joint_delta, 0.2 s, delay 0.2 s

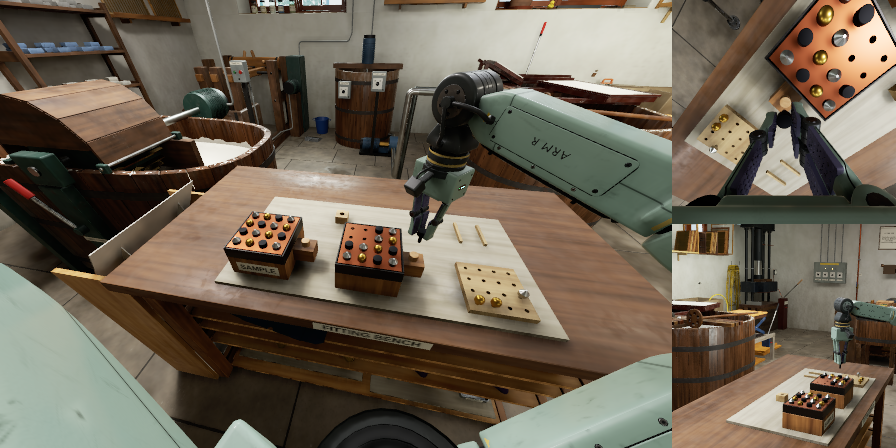R joints 52 116 -69 107 -59 101 -92, 637 65 172, 0 0 -100, 42 91 0, 18. Torso joints 606. Base. Camera 229 43 485, 66 39 -64, 51 -86 0

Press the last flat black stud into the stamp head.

R357492494491490500631482 T501 B500500500
